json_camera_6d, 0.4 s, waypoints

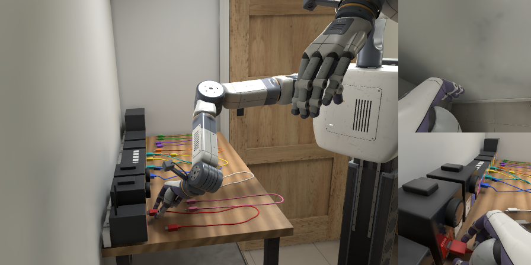R -127 237 1006, -56 81 15, -22 -32 92, 15, tips 15 26 124, 15 69 126, 6 43 74, -10 40 66, -22 39 60. L 202 -50 556, 2 96 29, 77 -20 61, 96, tips 15 12 123, 21 -106 124, 4 -106 125, -13 -107 122, -28 -104 102. Base. Camera 551, -2 -96 -29
{"right": {"position": [-0.127, 0.237, 1.006], "rotation": [-0.796, -0.487, -0.359, -0.218, -0.323, 0.921], "gripper": 0.015, "thumb": [0.015, 0.026, 0.124], "index": [0.015, 0.069, 0.126], "middle": [0.006, 0.043, 0.074], "ring": [-0.010, 0.040, 0.066], "little": [-0.022, 0.039, 0.060]}, "left": {"position": [0.202, -0.050, 0.556], "rotation": [-0.640, -0.208, 0.740, 0.768, -0.204, 0.607], "gripper": 0.096, "thumb": [0.015, 0.012, 0.123], "index": [0.021, -0.106, 0.124], "middle": [0.004, -0.106, 0.125], "ring": [-0.013, -0.107, 0.122], "little": [-0.028, -0.104, 0.102]}, "base": [0.000, 0.000, 0.000]}

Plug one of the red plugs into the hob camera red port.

{"right": {"position": [-0.111, 0.239, 1.015], "rotation": [-0.669, -0.675, -0.311, -0.157, -0.281, 0.947], "gripper": 0.015, "thumb": [0.014, 0.026, 0.124], "index": [0.015, 0.069, 0.125], "middle": [0.006, 0.043, 0.074], "ring": [-0.010, 0.040, 0.066], "little": [-0.021, 0.039, 0.059]}, "left": {"position": [0.202, -0.050, 0.556], "rotation": [-0.640, -0.208, 0.740, 0.768, -0.204, 0.607], "gripper": 0.096, "thumb": [0.015, 0.012, 0.123], "index": [0.021, -0.106, 0.124], "middle": [0.004, -0.106, 0.125], "ring": [-0.013, -0.107, 0.122], "little": [-0.028, -0.104, 0.102]}, "base": [0.000, 0.000, 0.000]}
